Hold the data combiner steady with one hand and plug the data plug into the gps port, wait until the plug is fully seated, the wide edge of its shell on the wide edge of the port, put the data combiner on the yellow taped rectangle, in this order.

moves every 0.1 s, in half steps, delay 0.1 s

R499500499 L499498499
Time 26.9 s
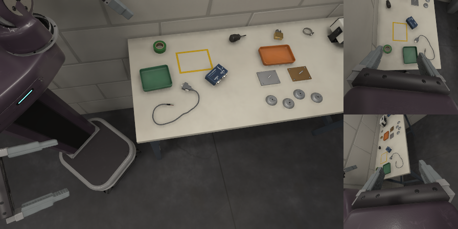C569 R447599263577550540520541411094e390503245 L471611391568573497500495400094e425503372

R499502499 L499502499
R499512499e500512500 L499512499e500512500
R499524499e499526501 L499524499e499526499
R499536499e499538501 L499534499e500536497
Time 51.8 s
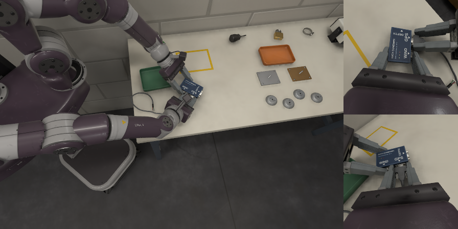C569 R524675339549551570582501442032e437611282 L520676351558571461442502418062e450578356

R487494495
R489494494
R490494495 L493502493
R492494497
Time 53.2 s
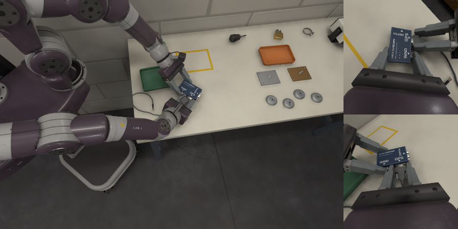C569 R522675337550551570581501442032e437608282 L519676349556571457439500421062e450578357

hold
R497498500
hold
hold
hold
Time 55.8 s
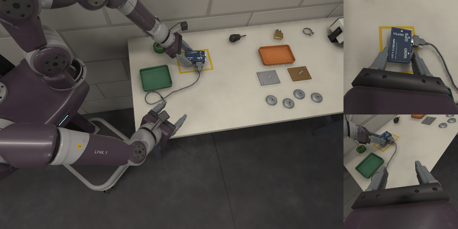C569 R506651315550550571581501442075e425576268 L525675388570571494492500400062e451578366

L499510499
L497502500
hold
hold
L497502500500500500514
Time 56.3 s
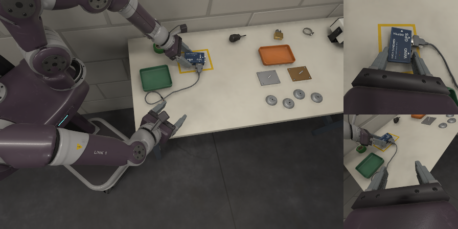C569 R506651315550550571581501442075e425576268 L525676387571570494492500400062e451580366

L497502500500500500512
hold
hold
L490490498
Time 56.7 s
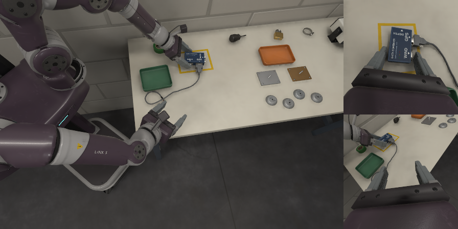C569 R506651315550550571581501442075e425576268 L525676388571571494492500400074e451580366

L479478501
R497498500 L467468500500500500520
L458464498
L446460495
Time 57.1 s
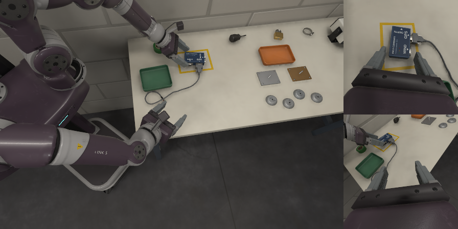C569 R506651315550550571581501442075e425576268 L519671388571570495492500400094e447575365

L431456490
L425456487
L426458484
L433464486
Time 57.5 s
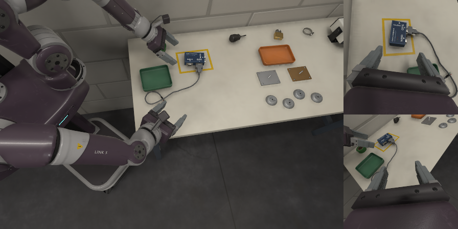C569 R506651315550550571581501442075e425576268 L505662386571570495493500400094e436565360

L442470488
L456478491
L469484493
L482488495
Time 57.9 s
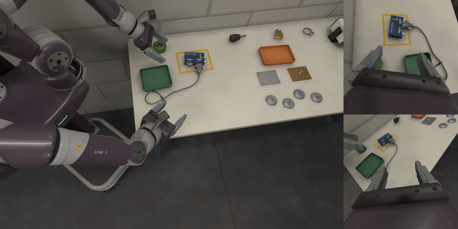C569 R506651315550550571581501442075e425576268 L496658384571570495492500400094e432557359

hold
L496496498
hold
hold
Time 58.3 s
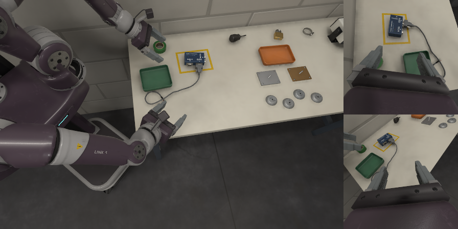C569 R506651315550550571581501442075e425576268 L495657384571571494492500400094e432556360

hold
hold
hold
hold
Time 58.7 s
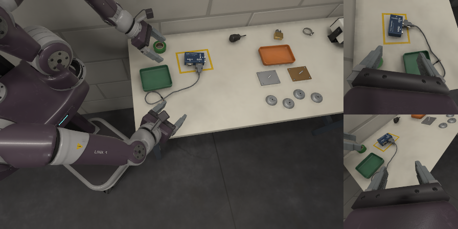C569 R506651315550550571581501442075e425576268 L495657384571571494492500400094e432556360

hold
hold
hold
hold
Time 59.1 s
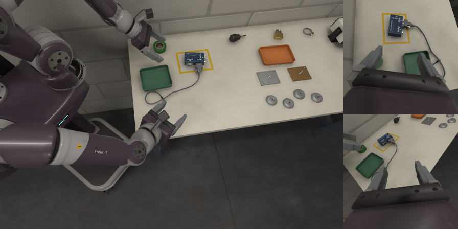C569 R506651315550550571581501442075e425576268 L495657384571571494492500400094e432556360

hold
hold
hold
hold
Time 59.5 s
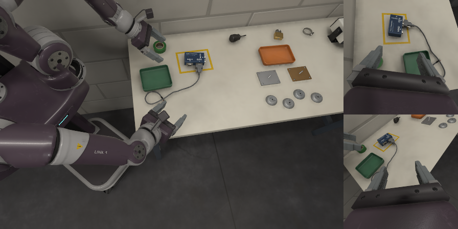C569 R506651315550550571581501442075e425576268 L495657384571571494492500400094e432556360

hold
hold
hold
hold
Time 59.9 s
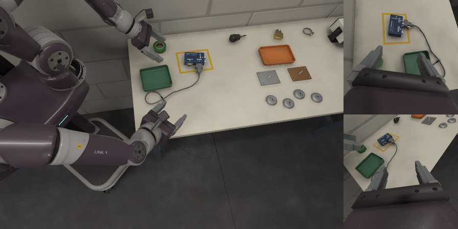C569 R506651315550550571581501442075e425576268 L495657384571571494492500400094e432556360

done
